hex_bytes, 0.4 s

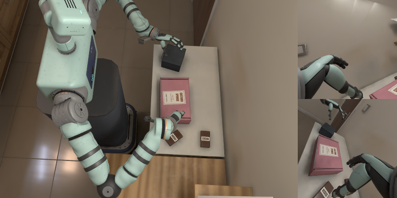R 113 1049 325, 1 100 2, 70 -2 71, 75, tips 13 -5 104, 18 83 105, 4 83 105. L 129 1043 687, 50 60 -63, -77 63 -1, 75, tips 13 5 104, 17 -83 105, 3 -83 105. Base. Camera 1250, 0 92 38, 100 -1 0

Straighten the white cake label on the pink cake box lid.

done
